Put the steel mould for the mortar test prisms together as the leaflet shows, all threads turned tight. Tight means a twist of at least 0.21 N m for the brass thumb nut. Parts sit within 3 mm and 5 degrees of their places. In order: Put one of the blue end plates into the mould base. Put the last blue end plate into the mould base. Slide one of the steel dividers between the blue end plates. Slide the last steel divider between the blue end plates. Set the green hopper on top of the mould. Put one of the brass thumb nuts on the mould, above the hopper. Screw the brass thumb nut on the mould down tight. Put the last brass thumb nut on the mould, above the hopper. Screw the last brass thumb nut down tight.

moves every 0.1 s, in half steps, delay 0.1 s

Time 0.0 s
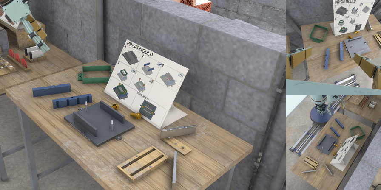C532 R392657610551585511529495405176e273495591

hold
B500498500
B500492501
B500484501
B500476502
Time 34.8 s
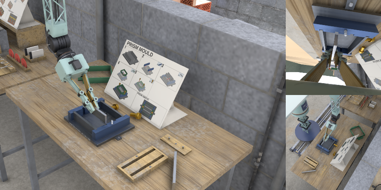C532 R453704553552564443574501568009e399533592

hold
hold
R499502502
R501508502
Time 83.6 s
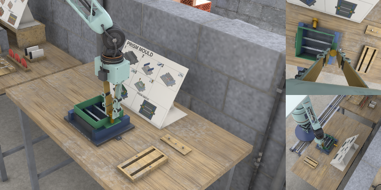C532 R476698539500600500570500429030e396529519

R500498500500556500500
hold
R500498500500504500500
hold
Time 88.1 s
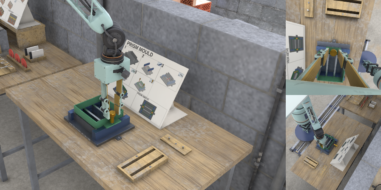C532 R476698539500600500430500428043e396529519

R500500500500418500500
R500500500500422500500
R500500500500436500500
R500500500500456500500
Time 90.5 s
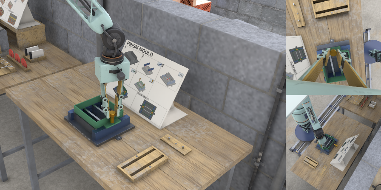C532 R476698539500600500406500467030e396529519

R500500500500584500500
R500500500500584500500
R500500500500584500500
R500500500500584500500
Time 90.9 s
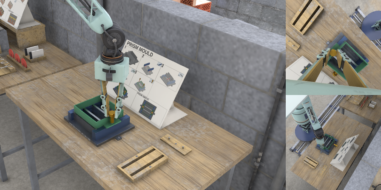C532 R476698539500600500404500528030e396529519

R500500500500584500500
R500500500500584500500
R500500500500584500500
R500500500500584500500
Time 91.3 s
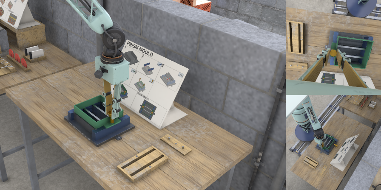C532 R476698539500600500439500579030e396529519

R500500500500584500500
R500500500500586500500
R500500500500586500500
R500500500500584500500
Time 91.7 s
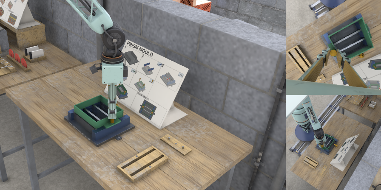C532 R476698539500600500497500600030e396529519

R500500500500584500500
R500500500500584500500
R500500500500584500500
R500500500500584500500
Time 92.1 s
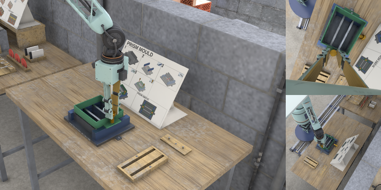C532 R476698539500600500556500583030e396529519

R500500500500584500500
R500500500500584500500
R500500500500584500500
R500500500500584500500
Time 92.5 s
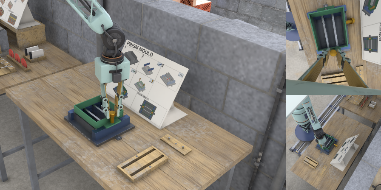C532 R476698539500600500594500535030e396529519

R500500500500584500500
R500500500500586500500
R500500500500584500500
R500500500500584500500
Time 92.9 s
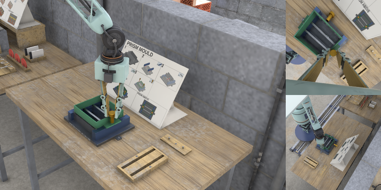C532 R476698539500600500596500473030e396529519

R500500500500584500500
R500500500500584500500
R500500500500584500500
R500500500500566500500
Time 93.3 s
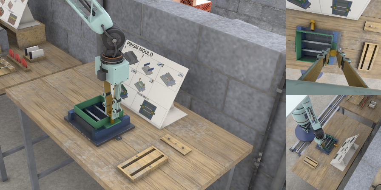C532 R476698539500600500563500422030e396529519

R500500500500532500500
R500500500500508500500
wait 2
R500500500500500500512
hold
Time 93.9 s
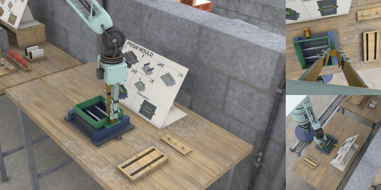C532 R476698539500600500544500410030e396529519

hold
hold
hold
hold
R500500500500482500500
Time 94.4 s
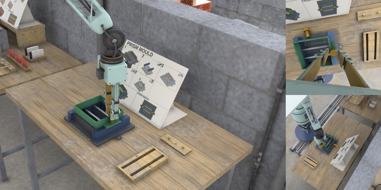C532 R476698539500600500544500410043e396529519

R500500500500450500500
R500500500500426500500
R500500500500418500500
R500500500500418500500
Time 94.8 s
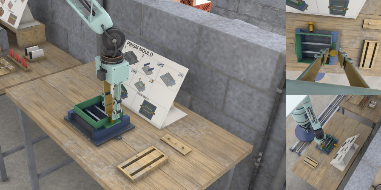C532 R476698539500600500569500428043e396529519

R500500500500418500500
R500500500500420500500
R500500500500420500500
R500500500500418500500
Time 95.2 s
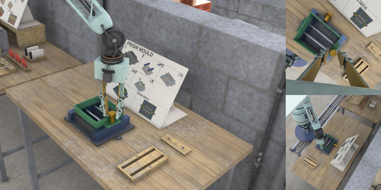C532 R476698539500600500598500480043e396529519

R500500500500418500500
R500500500500418500500
R500500500500418500500
R500500500500418500500
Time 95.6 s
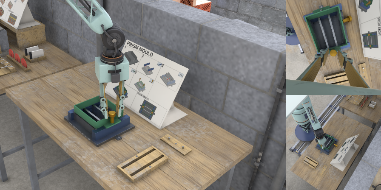C532 R476698539500600500592500540043e396529519

R500500500500420500500
R500500500500420500500
R500500500500418500500
R500500500500418500500
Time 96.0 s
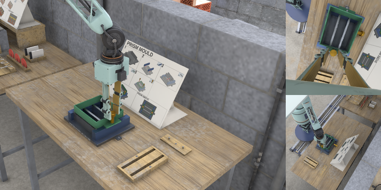C532 R476698539500600500553500585043e396529519

R500500500500418500500
R500500500500420500500
R500500500500418500500
R500500500500418500500
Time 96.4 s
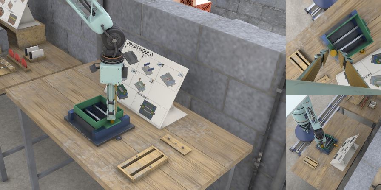C532 R476698539500600500495500600043e396529519

R500500500500418500500
R500500500500420500500
R500500500500420500500
R500500500500418500500
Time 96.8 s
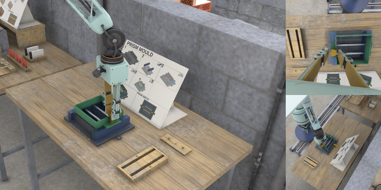C532 R476698539500600500439500579043e396529519

R500500500500418500500
R500500500500418500500
R500500500500418500500
R500500500500420500500
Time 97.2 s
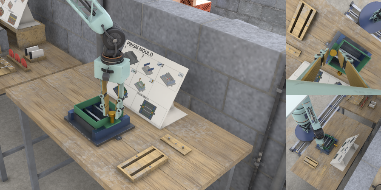C532 R476698539500600500405500530043e396529519

R500500500500420500500
R500500500501418498500
R500500500501418498500
R499500498500418500500
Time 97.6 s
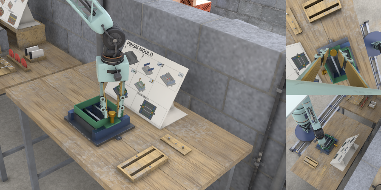C532 R476698539500600500404500471043e396529519

R500500500500420500500
R500500500500420500500
R500500500500418500500
R500500500500418500500
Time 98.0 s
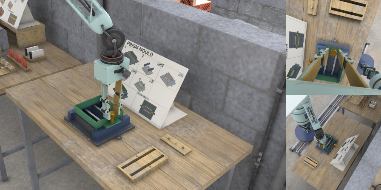C532 R475698539500600500438500422043e396529519

R500500500500420500500
R500500500500432500500
R500500500500450500500
R500500500500470500500
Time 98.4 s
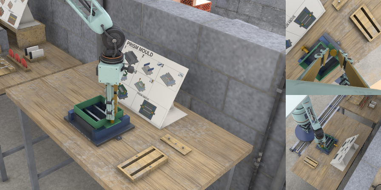C532 R475698539500600500490500401043e396529519

hold
hold
R500500500500502500460
R500500500500500500460
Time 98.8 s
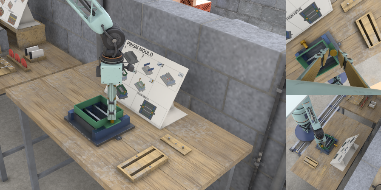C532 R475698539500600500503500400043e396529519

R500500500500500500460
R500500500500500500464
hold
hold
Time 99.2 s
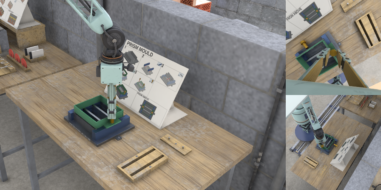C532 R475698539500600500503500400031e396529519

R500500500500502500500
R500500500500526500500
R500500500500558500500
R500500500500578500500
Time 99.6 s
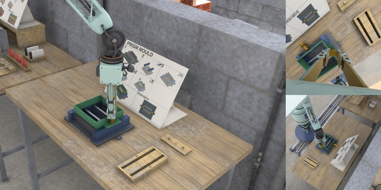C532 R475698539500600500490500400030e396529519

R500500500500584500500
R500500500500584500500
R500500500500584500500
R500500500500586500500
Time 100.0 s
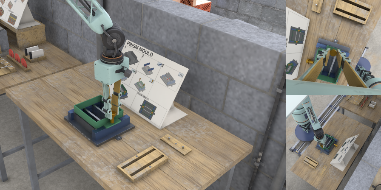C532 R475698539500600500435500424030e396529519

R500500500500586500500
R500500500500584500500
R500500500500584500500
R500500500500584500500
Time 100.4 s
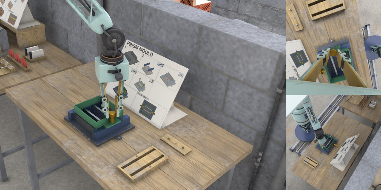C532 R476698539500600500403500477030e396529519

R500500500500584500500
R500500500500584500500
R500500500500584500500
R500500500500584500500
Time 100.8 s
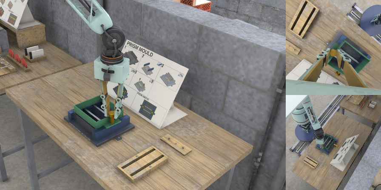C532 R476698539500600500408500539030e396529519

R500500500500584500500
R500500500500584500500
R500500500500584500500
R500500500500586500500
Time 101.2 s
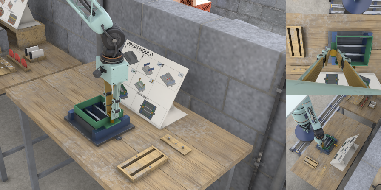C532 R476698539500600500448500585030e396529519

R500500500500586500500
R500500500500584500500
R500500500500584500500
R500500500500584500500
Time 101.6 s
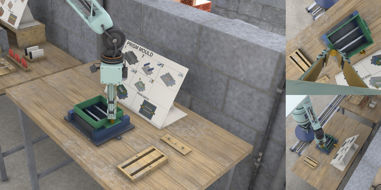C532 R476699539500600500508500600030e396529519

R500500500500584500500
R500500500500584500500
R500500500500584500500
R500500500500584500500
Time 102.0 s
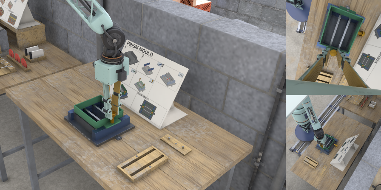C532 R476699539500600500565500576030e396529519

R500500500500584500500
R500500500500584500500
R500500500500584500500
R500500500500584500500
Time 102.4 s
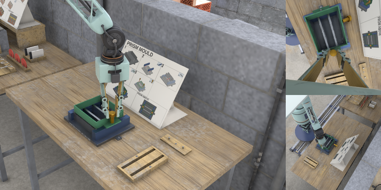C532 R476699538500600500597500524030e396529519

R500500500500586500500
R500500500500586500500
R500500500500584500500
R500500500500584500500
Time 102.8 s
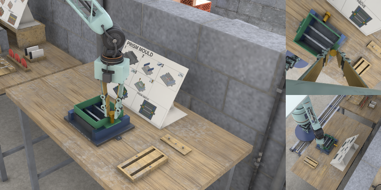C532 R476699538500600500593500462030e396529519

R500500500500584500500
R500500500500584500500
R500500500500574500500
R500500500500542500500
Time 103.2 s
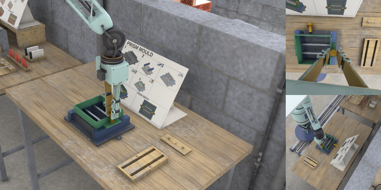C532 R476699539500600500554500416030e396529519

R500500500500514500500
hold
hold
R500500500500500500512
hold
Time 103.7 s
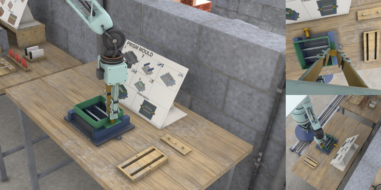C532 R475699539500600500543500410030e396529519

hold
hold
R500500500500490500500
R500500500500460500500
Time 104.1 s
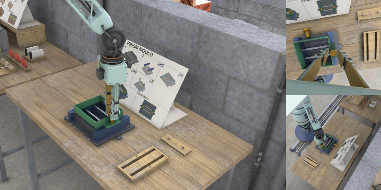C532 R476699539500600500544500410043e396529519

R500500500500432500500
R500500500500418500500
R500500500500418500500
R500500500500418500500
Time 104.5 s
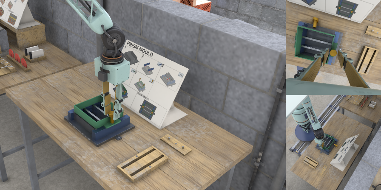C532 R476699538500600500581500442043e396529519

R500500500500418500500
R500500500500418500500
R500500500500418500500
R500500500500420500500
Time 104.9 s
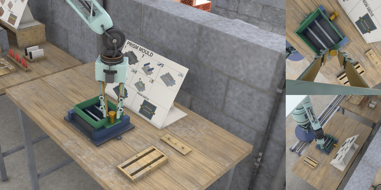C532 R476699539500600500600500498043e396529519

R500500500500420500500
R500500500500418500500
R500500500500418500500
R500500500500418500500
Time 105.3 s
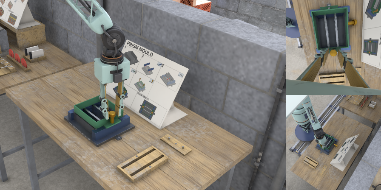C532 R475699539500600500583500556043e396529519

R500500500500418500500
R500500500500418500500
R500500500500420500500
R500500500500420500500
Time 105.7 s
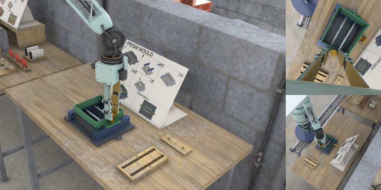C532 R475699539500600500537500593043e396529519

R500500500500418500500
R500500500500418500500
R500500500500418500500
R500500500500420500500
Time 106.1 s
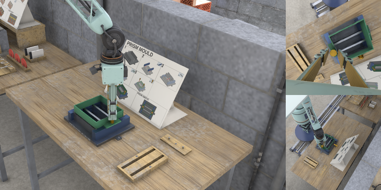C532 R475699539500600500477500597043e396529519

R500500500500420500500
R500500500500418500500
R500500500500418500500
R500500500500418500500
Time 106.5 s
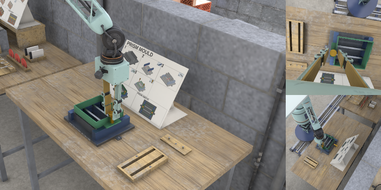C532 R475699539500600500426500567043e396529519

R500500500500418500500
R500500500500420500500
R500500500500420500500
R500500500500418500500
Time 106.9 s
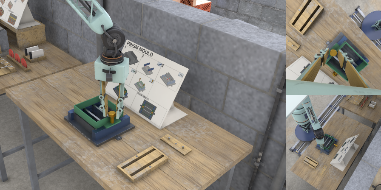C532 R475699539500600500401500513043e396529519

R500500500500418500500
R500500500500418500500
R500500500500418500500
R500500500500418500500
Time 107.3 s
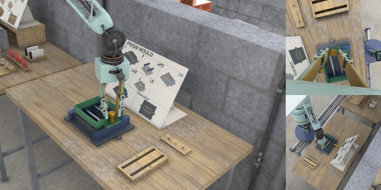C532 R476699539500600500411500454043e396529519

R500500500500420500500
R500500500500420500500
R500500500500418500500
R500500500500418500500
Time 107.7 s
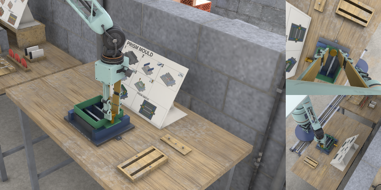C532 R476699539500600500453500412043e396529519

R500500500500426500500
R500500500500444500500
R500500500500466500500
R500500500500484500500
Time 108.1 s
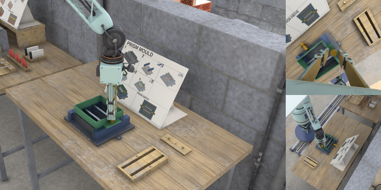C532 R476699539500600500499500400043e396529519

hold
hold
R500500500500502500460
R500500500500502500460
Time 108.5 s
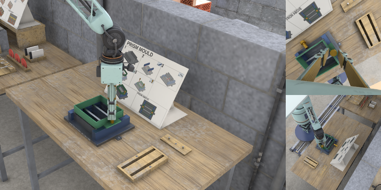C532 R476699539500600500504500400043e396529519

R500500500500500500460
hold
R500500500500500500466
hold
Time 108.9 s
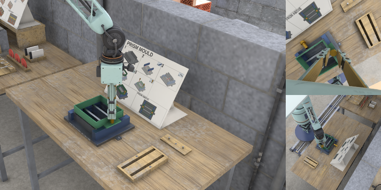C532 R476699539500600500503500400031e396529519

R500500500500516500500
R500500500500548500500
R500500500500574500500
R500500500500584500500
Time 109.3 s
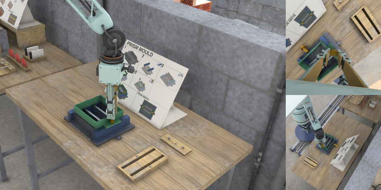C532 R476699539500600500480500402030e396529519

R500500500501586498500
R500500500501584498500
R500500500500584500500
R500500500502584501500
